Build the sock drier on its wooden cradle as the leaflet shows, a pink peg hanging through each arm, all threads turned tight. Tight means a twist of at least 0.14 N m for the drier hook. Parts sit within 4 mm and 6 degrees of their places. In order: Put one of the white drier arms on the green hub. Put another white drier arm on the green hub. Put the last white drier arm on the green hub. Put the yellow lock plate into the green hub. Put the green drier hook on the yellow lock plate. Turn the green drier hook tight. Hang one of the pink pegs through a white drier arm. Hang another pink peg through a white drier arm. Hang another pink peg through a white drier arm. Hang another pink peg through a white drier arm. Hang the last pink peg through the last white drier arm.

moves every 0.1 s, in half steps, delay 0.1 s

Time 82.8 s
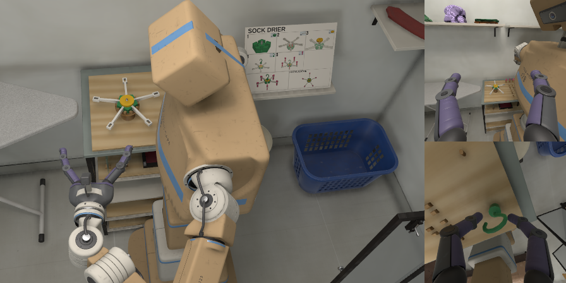C555 R553877547500600500595500468046t500469646i500531647e513776565 L457723393492507599600494508126t500575646i500426647e509746297

R498526501
R498526501
R502520499
R502514499
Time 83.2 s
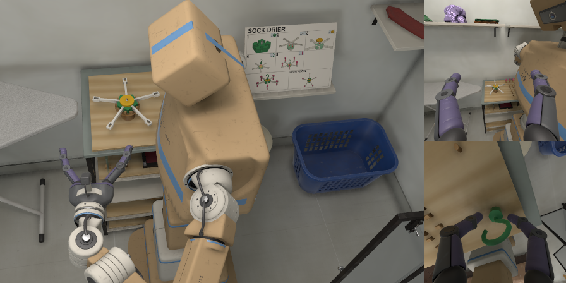C555 R553882547499600500595500468046t500469646i500531647e513778563 L457723393492507599600494508126t500575646i500426647e509746297

hold
R500502500
hold
hold
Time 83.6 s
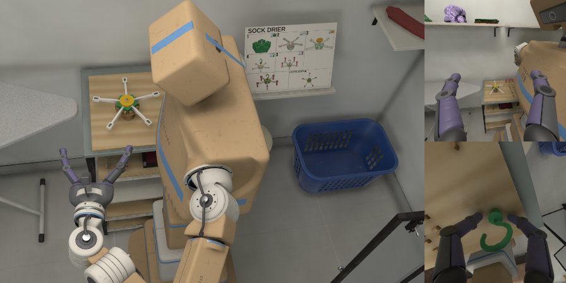C555 R553883547500600500595500468046t500469646i500531647e514779563 L457723393492507599600494508126t500575646i500426647e509746297

hold
Rt500506500i500495500
hold
Rt500506500i500495500
Rt500506500i500495500
Rt500506500i500495500
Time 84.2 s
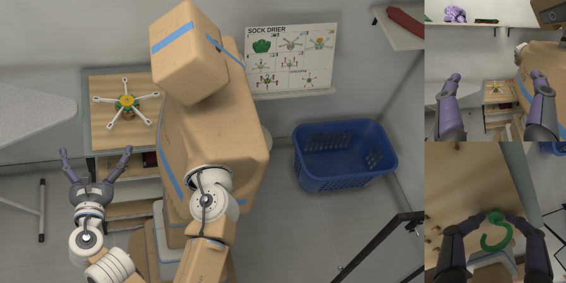C555 R553883547500600500595500468034t500475646i500526647e514779563 L457723393492507599600494508126t500575646i500426647e509746297

Rt500506500i500495500
Rt500506500i500495500
Rt500502499i500498499
Rt500509496i500487495
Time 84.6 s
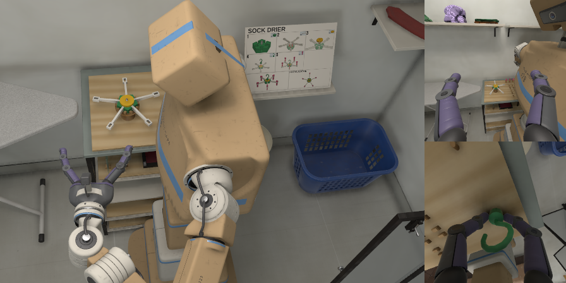C555 R553883547500600500595500468025t500481647i500522647e514779563 L457723393492507599600494508126t500575646i500426647e509746297

Rt500516493i500475490
Rt500521490i500469485
hold
R502490499t500519492i500473488
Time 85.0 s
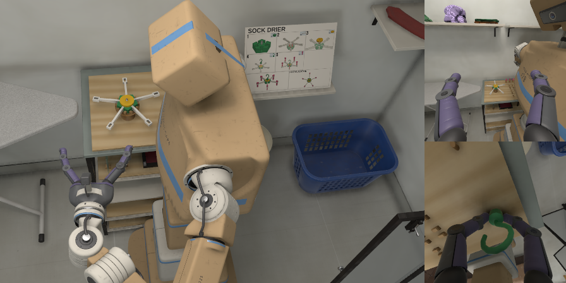C555 R553883547500600500595500468021t500482645i500520646e514779563 L457723393492507599600494508126t500575646i500426647e509746297

R502472499t500512496i500482494
R496466497500494500500t500509497i500486496
R487474497500484500500t500510496i500485495
R467482496498476501500t500510497i500486496
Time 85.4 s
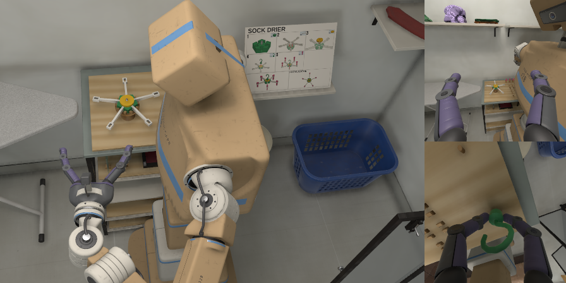C555 R553879547500600500596500471022t500482646i500521646e513777564 L457723393492507599600494508126t500575646i500426647e509746297

R445484494498468501500i500486495
R430484490500464500500
R421482490500462500500t500512496i500482494
R418480492498464501500t500514494i500479492
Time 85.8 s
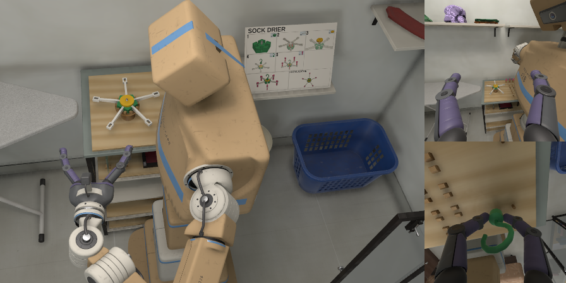C555 R538875545500600500600500498022t500482646i500521646e502771569 L457723393492507599600494508126t500575646i500426647e509746297

R414480494498464501500t500516493i500476490
R413478492498462501500t500518492i500473488
R416478493500462500500t500519491i500470486
R416476493500462500500t500520491i500469486
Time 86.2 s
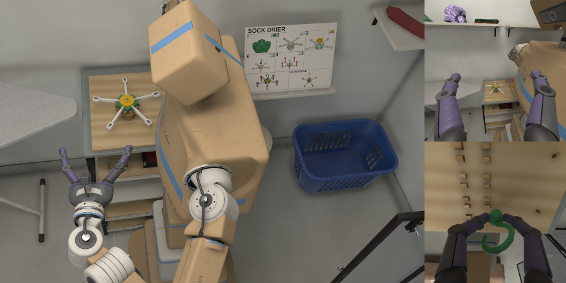C555 R520871544500600500597500525021t500483645i500521646e492762573 L457723393492507599600494508126t500575646i500426647e509746297

R419476496498464501500
R419476496498464501500
R420476497500464500500t500517493i500473488
R423476498500462500500t500515494i500476490
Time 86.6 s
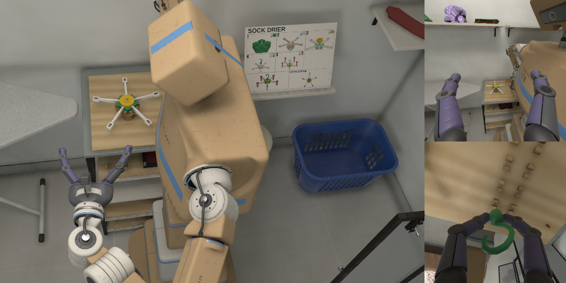C555 R505867543500600500588500547021t500483645i500520646e487753575 L457723393492507599600494508126t500575646i500426647e509746297

R423474498500462500500t500513495i500479492
R430476499499464498500t500515494i500476490
R431476501499464498500t500509497i500485495
R432474503500462500500i500486495
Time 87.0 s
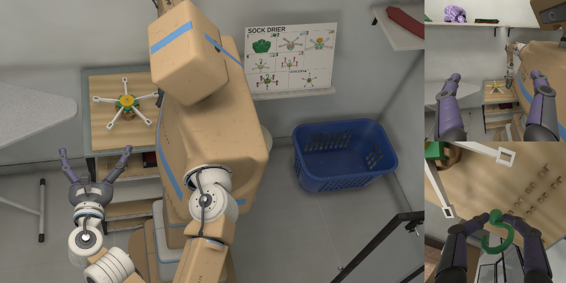C555 R487861543500600500570500571022t500482646i500521646e484744576 L457723393492507599600494508126t500575646i500426647e509746297

R435474504500462500500
R439476504500462500500
R438476506500462500500
R440478505500464500500
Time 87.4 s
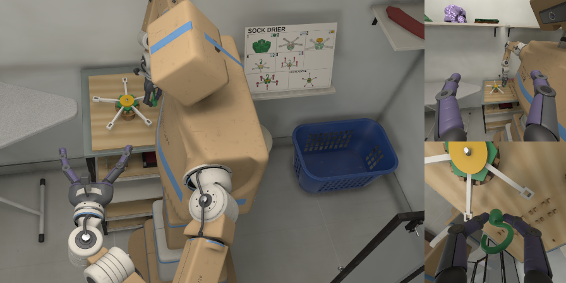C555 R473856544500600500548500588022t500482646i500521646e483740576 L457723393492507599600494508126t500575646i500426647e509746297

R440480505500464500500
R441482507500462500500
R442484509500462500500
R444490508500466500500
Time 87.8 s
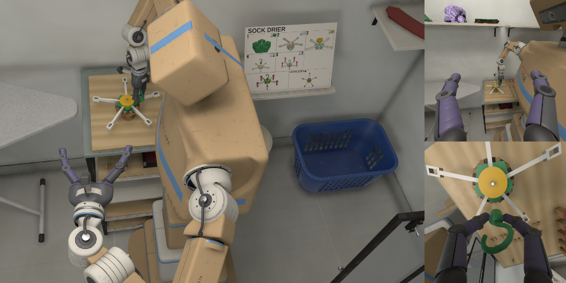C555 R462853545500600499526500597022t500482646i500521646e482741576 L457723393492507599600494508126t500575646i500426647e509746297

R445494507500470500500
R454498505502476499500
R466502504502484499500
R479502502500490500500
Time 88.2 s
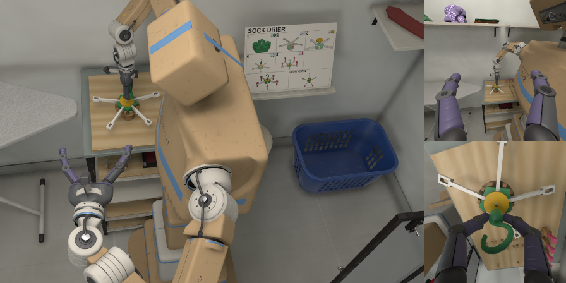C555 R450852546501600500506500600022t500482646i500521646e479744575 L457723393492507599600494508126t500575646i500426647e509746297

R493500499
hold
R504496498501500502500
hold
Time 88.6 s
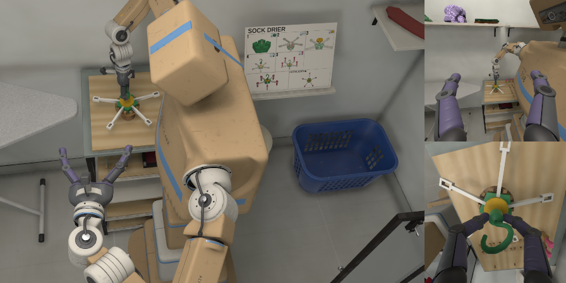C555 R449853546501600500503500600022t500482646i500521646e477745574 L457723393492507599600494508126t500575646i500426647e509746297

R503498501
hold
R502500499
R500506500
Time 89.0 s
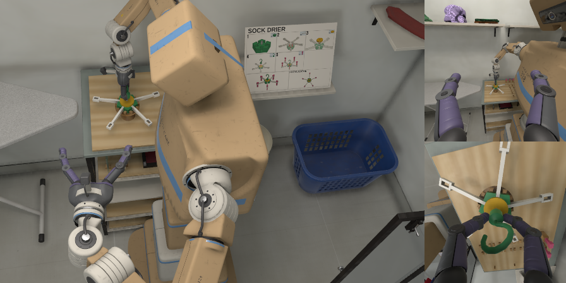C555 R449853547500600500503500600022t500482646i500521646e477745574 L457723393492507599600494508126t500575646i500426647e509746297

R501510502
R501510502
R502510499
R502508499
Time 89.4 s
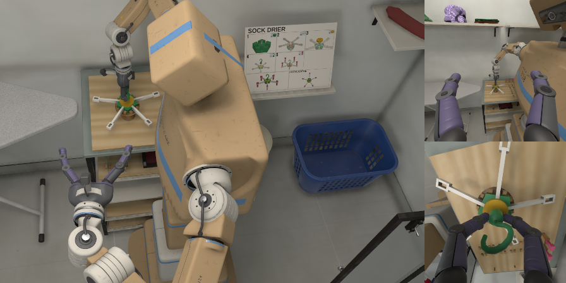C555 R448855547500600500503500600022t500482646i500521646e477746574 L457723393492507599600494508126t500575646i500426647e509746297

R504508498
R502506499
hold
R503500501
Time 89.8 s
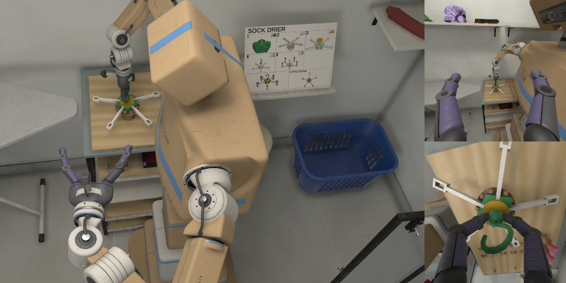C555 R448858547500600500503500600022t500482646i500521646e476748573 L457723393492507599600494508126t500575646i500426647e509746297

R503500501501526502500
R501500502500570500500
R501500502500600500500t500512496i500483494
R502500504500612500500t500514494i500479492
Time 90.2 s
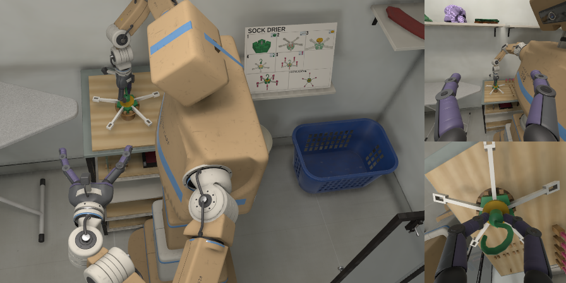C555 R448858547500600500544500590022t500482646i500521646e476748573 L457723393492507599600494508126t500575646i500426647e509746297

R502500504500614500500t500516493i500476490
R504498503502616499500t500518492i500474489
R504498503502618499500t500519491i500471487
R504500503500616500500t500520491i500469486e496496500
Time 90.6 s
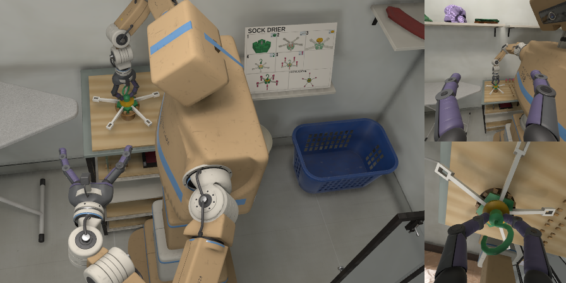C555 R448858548500600500596500529021t500483645i500520646e477748573 L457723393492507599600494508126t500575646i500426647e509746297

R504498503500614500500
R505498502500614500500
R505500502500614500500
R504498500500614500500
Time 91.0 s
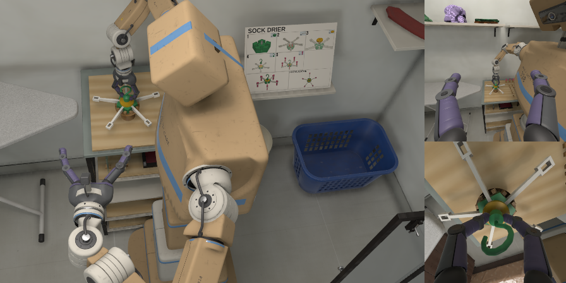C555 R449858548500600500591500459021t500483645i500520646e476748573 L457723393492507599600494508126t500575646i500426647e509746297

R504498500500614500500
R504498500500616500500
R504498500500614500500
R504498500500614500500
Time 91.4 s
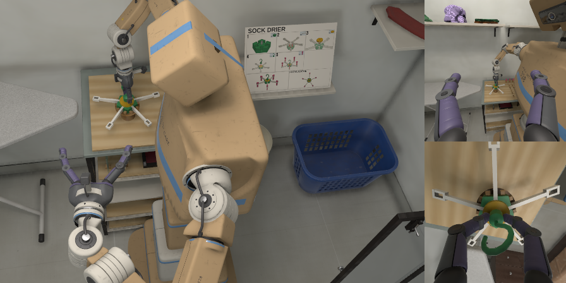C555 R449858548500600500532500405021t500483645i500520646e477748574 L457723393492507599600494508126t500575646i500426647e509746297

R504498498500616500500
R502500499500616500500
R502500499502614499500
R502498499502612499500
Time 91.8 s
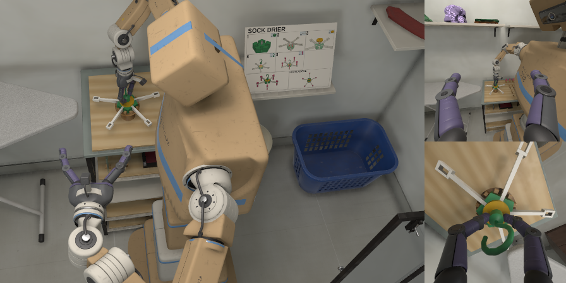C555 R449858547500600500451500413021t500483645i500520646e477748574 L457723393492507599600494508126t500575646i500426647e509746297

R502498499500614500500
R502500499500614500500
R500498500500614500500
R500498500501616502500
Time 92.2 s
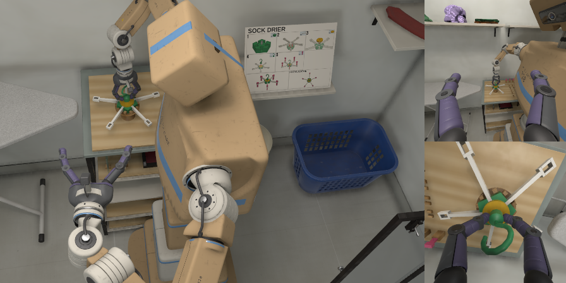C555 R449858547500600500403500476021t500483645i500520646e477748574 L457723393492507599600494508126t500575646i500426647e509746297

R500500500501616502500
R500500500500614500500
R501498502500590500500
R501498502500544500500
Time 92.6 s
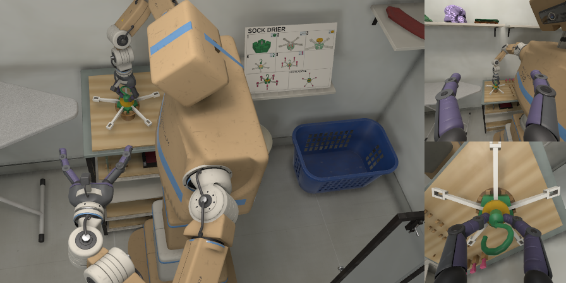C555 R449858546500600500416500554021t500483645i500520646e477749573 L457723393492507599600494508126t500575646i500426647e509746297

R503498501500514500500
hold
hold
R502498504500496500500t500510496i500484494
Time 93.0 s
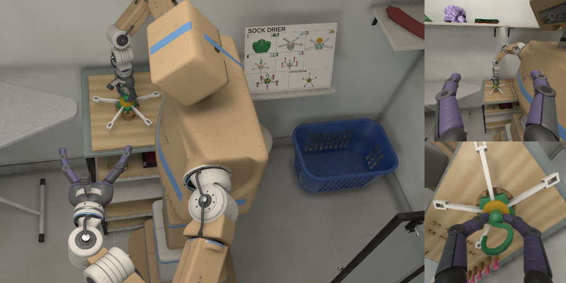C555 R449858546500600500423500564021t500483645i500520646e477749573 L457723393492507599600494508126t500575646i500426647e509746297

R503496505500490500500t500499500i500499500
R504496507500464500500t500498500i500502500
R504498504500432500500t500497500i500504500
R502498504500406500500t500493500i500507500
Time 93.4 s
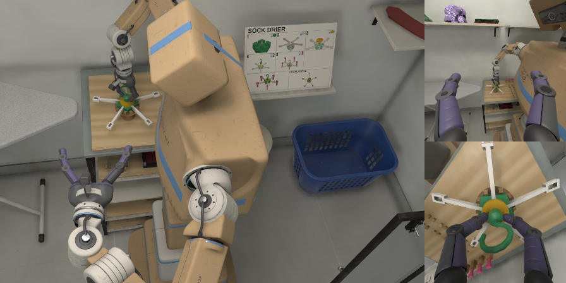C555 R449858547500600500413500549026t500479646i500522646e477749574 L457723393492507599600494508126t500575646i500426647e509746297

R501498502500394500500t500492500
R502498499500388500500t500495500i500503500
R502498499500390500500t500499500
R502496499500388500500
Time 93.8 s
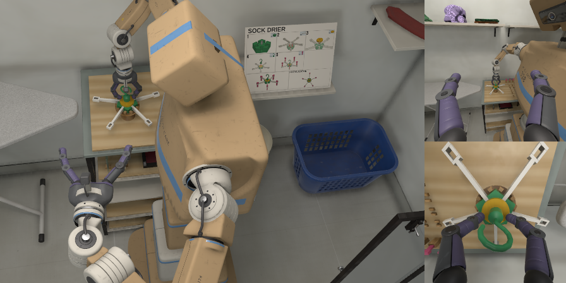C555 R449858548500600500403500476039t500472646i500527646e477749574 L457723393492507599600494508126t500575646i500426647e509746297

R502496499500388500500
R502498499500386500500e493496499
R502498499500388500500
R500496500500390500500
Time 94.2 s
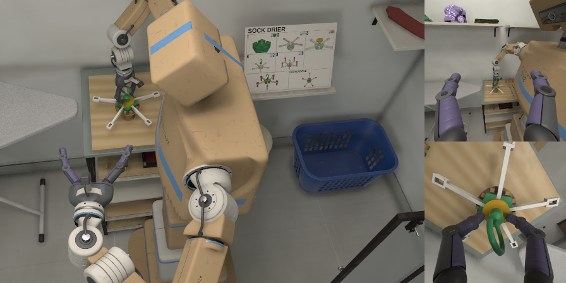C555 R449858548500600500460500409038t500473646i500527646e476748573 L457723393492507599600494508126t500575646i500426647e509746297

R503498501500388500500
R502498499500388500500
R502498499500390500500
R501496497500390500500
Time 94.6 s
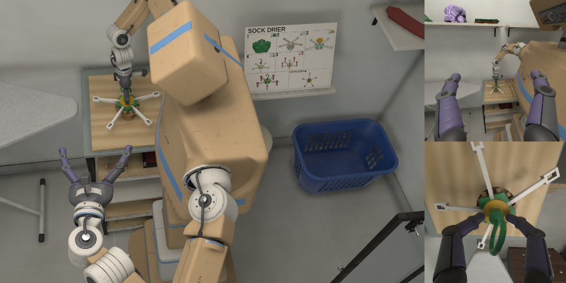C555 R449858548500600500529500404038t500473646i500527646e476748573 L457723393492507599600494508126t500575646i500426647e509746297

R502496499500388500500
R502498499500388500500
R503498501500386500500
R504498498500390500500
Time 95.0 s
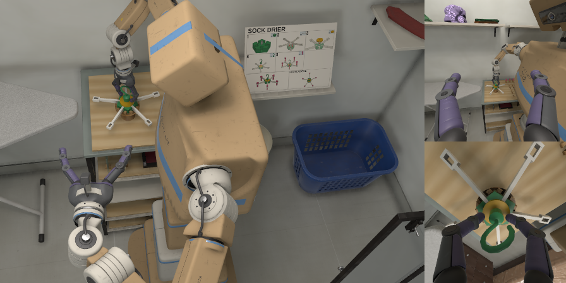C555 R448858547500600500594500465038t500473646i500527646e476748573 L457723393492507599600494508126t500575646i500426647e509746297

R504498498500390500500
R504498498500388500500
R502496499500386500500
R502496499498386501500
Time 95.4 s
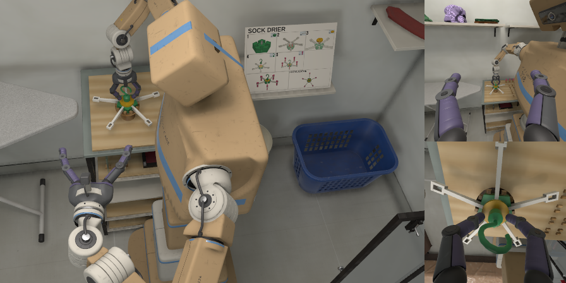C555 R449858547501600500590499543038t500473646i500527646e476748573 L457723393492507599600494508126t500575646i500426647e509746297

R502498499498388501500
R504498500500388500500
R504498500500388500500
R502496499500388500500
